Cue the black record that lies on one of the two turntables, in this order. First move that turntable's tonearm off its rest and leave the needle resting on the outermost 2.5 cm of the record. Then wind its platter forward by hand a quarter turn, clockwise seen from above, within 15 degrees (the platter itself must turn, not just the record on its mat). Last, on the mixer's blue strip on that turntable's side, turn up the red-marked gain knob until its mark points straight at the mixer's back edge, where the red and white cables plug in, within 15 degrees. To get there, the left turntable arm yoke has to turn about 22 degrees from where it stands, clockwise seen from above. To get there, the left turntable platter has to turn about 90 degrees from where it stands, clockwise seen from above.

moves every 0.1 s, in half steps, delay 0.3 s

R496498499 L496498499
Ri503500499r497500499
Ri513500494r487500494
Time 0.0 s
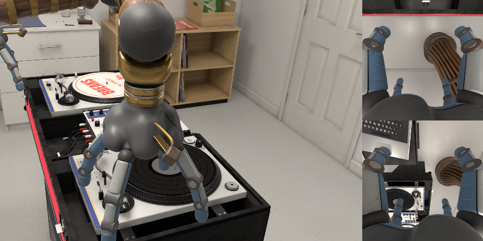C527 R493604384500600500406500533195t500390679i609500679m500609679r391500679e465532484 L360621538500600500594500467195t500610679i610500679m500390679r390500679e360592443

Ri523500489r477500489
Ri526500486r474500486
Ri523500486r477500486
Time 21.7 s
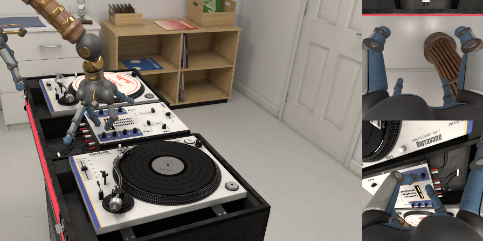C527 R445660548510599512420500560027t500477679i646500657m500523679r354500657e361521532 L360621538500600500594500466195t500610679i610500679m500390679r390500679e360591442

R497520503
R498508501
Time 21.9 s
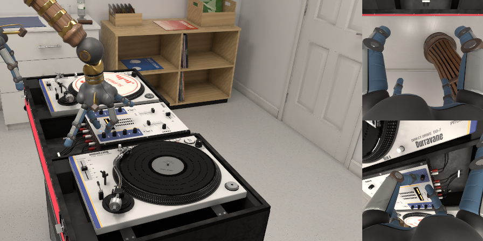C527 R446664548509599512419500559027t500477679i646500657m500523679r354500657e364521532 L360621538500600500594500466195t500610679i610500679m500390679r390500679e360591442

R496500499
hold
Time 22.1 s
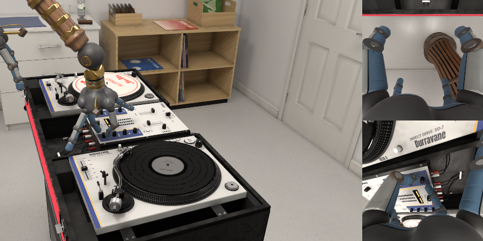C527 R446668549509599512419500559027t500477679i646500657m500523679r354500657e367522533 L361621538500600500594500466195t500610679i610500679m500390679r390500679e360592442

hold
Rt500503500m500497500
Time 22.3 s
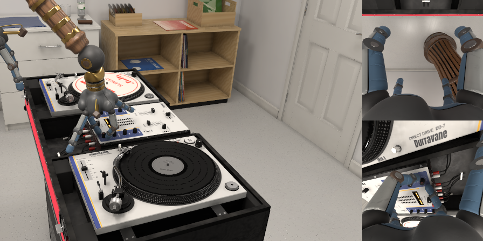C527 R446669549509599512419500559027t500477679i646500657m500523679r354500657e368523533 L361621538500600500594500466195t500610679i610500679m500390679r390500679e360592442

Rt500505500m500494500
hold
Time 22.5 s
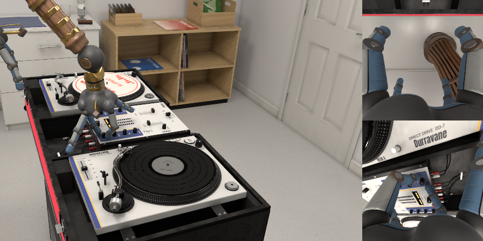C527 R446669549509599512419500559027t500477679i646500657m500523679r354500657e368523533 L360621538500600500594500466195t500610679i610500679m500390679r390500679e360592442

Rt500505500m500494499
Rt500505500m500494499
Rt500505500m500494500
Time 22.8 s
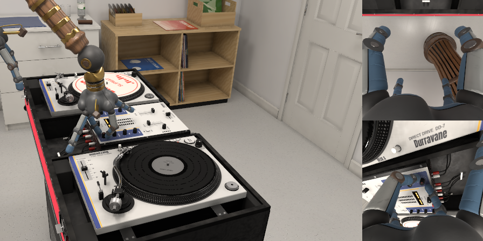C527 R446669549509599512419500559022t500479679i646500657m500521679r354500657e368523533 L361621538500600500594500466195t500610679i610500679m500390679r390500679e360592442

Rt500499500m500495500
Rm500497500
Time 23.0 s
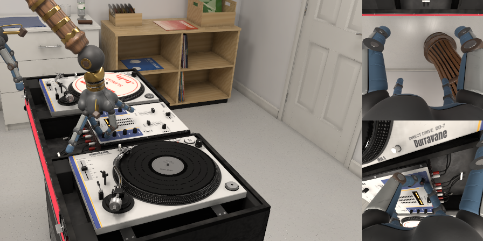C527 R446669549509599512419500559016t500482679i646500657m500518679r354500657e368523533 L360621538500600500594500466195t500610679i610500679m500390679r390500679e360592442

Rt500513492i498500502m500483489r502500502
Rt500526484i494500505m500469476r506500505
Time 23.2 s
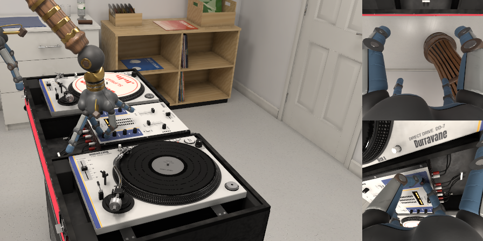C527 R446669549509599512419500559012t500484679i646500657m500515679r354500657e368523533 L360621538500600500594500466195t500610679i610500679m500390679r390500679e360592442

Rt500534476i492500507m500459464r509500508
Ri492500507r509500507
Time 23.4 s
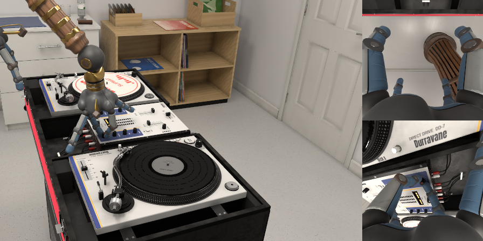C527 R446669549509599512419500559011t500482680i646500657m500513680r354500657e368523533 L360621538500600500594500466195t500610679i610500679m500390679r390500679e360592442

Ri492500506r508500506
Rt500531478i492500506r508500506
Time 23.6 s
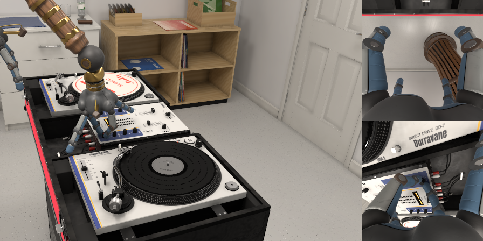C527 R446669549509599512419500559007t500485679i645500659m500512678r356500659e368523533 L360621538500600500594500466195t500610679i610500679m500390679r390500679e360592442

Ri492500505r508500505
R496496499500502500500i492500505r508500505
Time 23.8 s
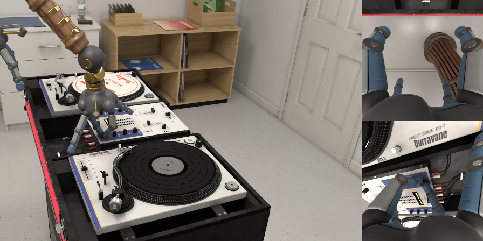C527 R446669549509599512419500559006t500486678i641500662m500512678r360500663e368523533 L361621538500600500594500466195t500610679i610500679m500390679r390500679e360592442

R496496499500506500500i493500504r506500504
R496496499500512500500i492500504r507500504
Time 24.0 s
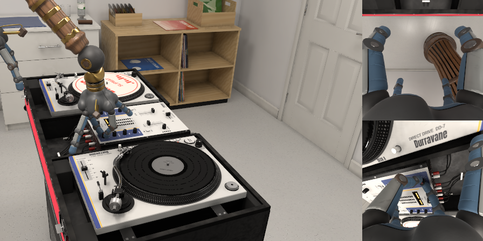C527 R446669549509599512419500559006t500486678i636500666m500512678r365500667e368523533 L361621538500600500594500466195t500610679i610500679m500390679r390500679e360592442

R496496499500524500500i493500504
R494496499500532500500i493500504r503500501e500500500
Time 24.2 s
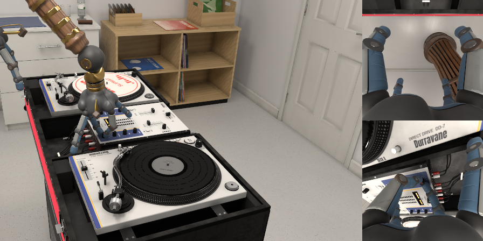C527 R446669549509599512420500560006t500486678i630500670m500512678r372500671e368523533 L361621538500600500594500466195t500610679i610500679m500390679r390500679e360592442

R494496499500536500500i494500503r503500501e511492499
R494498499500538500500r503500501
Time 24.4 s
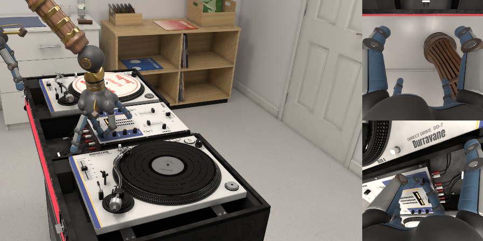C527 R446669549510599512422500563006t500486678i626500672m501512678r374500673e367523533 L361621538500600500594500466195t500610679i610500679m500390679r390500679e360592442

R494496499500538500500r505500502
R494496499500536500500i498500501r505500502
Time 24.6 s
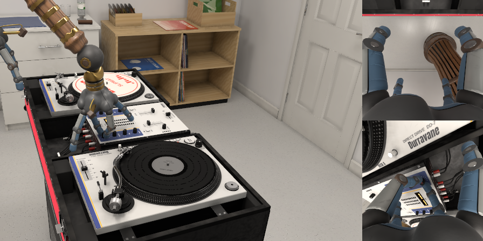C527 R446669549511599511428500570006t500486678i622500674m501512678r378500674e367523533 L361621538500600500594500466195t500610679i610500679m500390679r390500679e360592442

R494498499500536500500e502502500
R494496499500538500500e506498500
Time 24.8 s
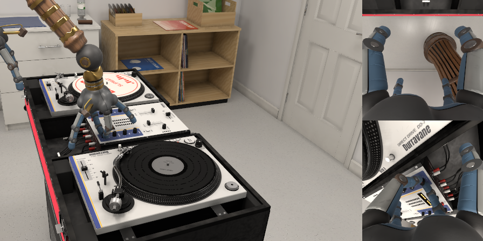C527 R446669549513599509442500581006t500486678i618500676m501512678r379500675e367522533 L361621538500600500594500466195t500610679i610500679m500390679r390500679e360591442

R494496499500538500500e504502501
R494496499500536500500
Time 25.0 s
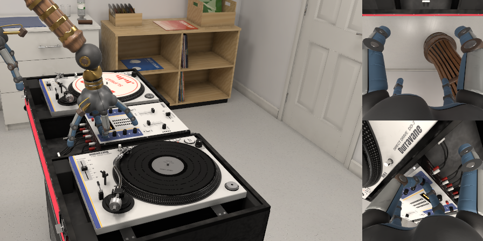C527 R446669549514599507454500589006t500486678i617500677m501512678r382500676e366522533 L361621538500600500594500466195t500610679i610500679m500390679r390500679e360592442

R494496499500536500500e500508502
R494496499500538500500e506504501
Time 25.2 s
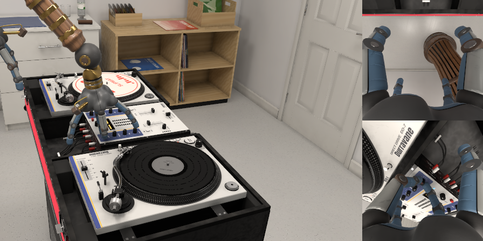C527 R446669549515599505467500594006t500486678i616500677m501512678r384500677e366521533 L360621538500600500594500466195t500610679i610500679m500390679r390500679e360592442

R494498499500538500500e506504501
R494498499500536500500e501508502
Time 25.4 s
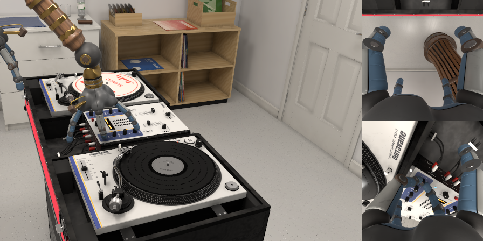C527 R446669549515599503480500598006t500486678i616500677m501512678r384500677e366522533 L361621538500600500594500466195t500610679i610500679m500390679r390500679e360591442

R494496499500536500500e501510502
R494496499500538500500e506506501
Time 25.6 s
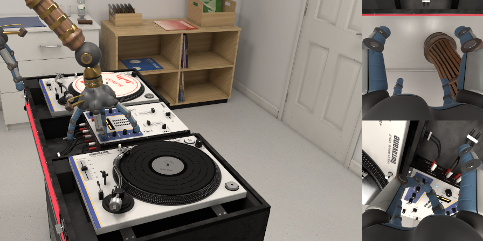C527 R446669550516599500495500600006t500486678i616500677m501512678r384500677e366522533 L360621538500600500594500466195t500610679i610500679m500390679r390500679e360591442

R494496499500538500500e508508502
R494496499500536500500e510508502
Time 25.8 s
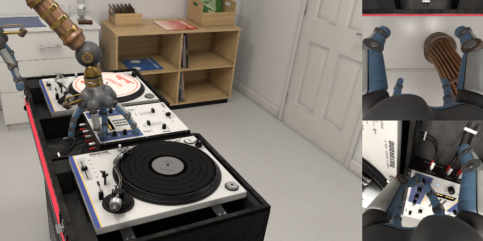C527 R446669550516599498509500600006t500486678i616500677m501512678r384500677e366522533 L361621538500600500594500466195t500610679i610500679m500390679r390500679e360591442

R494496499500528500500
R494496499500518500500
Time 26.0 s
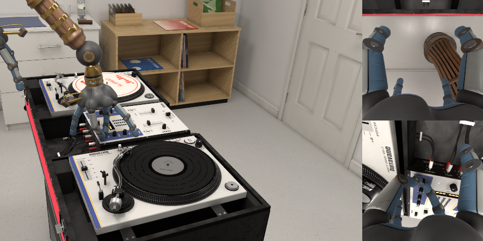C527 R446669550515599497519500598006t500486678i616500677m501512678r384500677e367522533 L361621538500600500594500466195t500610679i610500679m500390679r390500679e360592442

Rm498459464
hold
